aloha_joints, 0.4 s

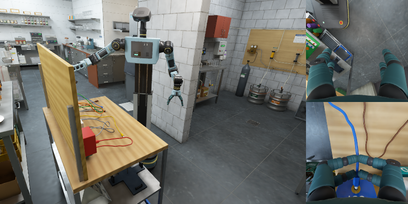R joints -10 56 15 64 59 -80 -74, 310 -629 967, -3 3 -100, 72 70 0, 0, tips 19 -4 110, 19 7 110, -19 9 109, -19 -9 108. L joints -29 14 14 122 19 -95 -94, 272 338 953, 0 0 -100, 0 100 0, 112, tips 19 66 131, 19 -66 131, -19 -66 131, -19 66 131. Torso joints 927. Base. Camera 1671 204 1540, -92 -4 -39, -7 100 5
[-0.503, 0.249, 0.238, 2.127, 0.329, -1.667, -1.635, 1.00, 0.019, 0.066, 0.131, 0.019, -0.066, 0.131, -0.019, -0.066, 0.131, -0.019, 0.066, 0.131, -0.170, 0.971, 0.259, 1.118, 1.025, -1.403, -1.296, 0.00, 0.019, -0.004, 0.110, 0.019, 0.007, 0.110, -0.019, 0.009, 0.109, -0.019, -0.009, 0.108, 0.927, 0.000, 0.000, 0.000]

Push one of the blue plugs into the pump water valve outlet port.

[-0.502, 0.249, 0.237, 2.127, 0.328, -1.667, -1.634, 1.00, 0.019, 0.066, 0.131, 0.019, -0.066, 0.131, -0.019, -0.066, 0.131, -0.019, 0.066, 0.131, -0.077, 0.974, 0.205, 1.030, 1.013, -1.395, -1.335, 0.00, 0.019, 0.001, 0.106, 0.019, 0.001, 0.106, -0.019, 0.006, 0.107, -0.019, -0.006, 0.106, 0.927, 0.000, 0.000, 0.000]
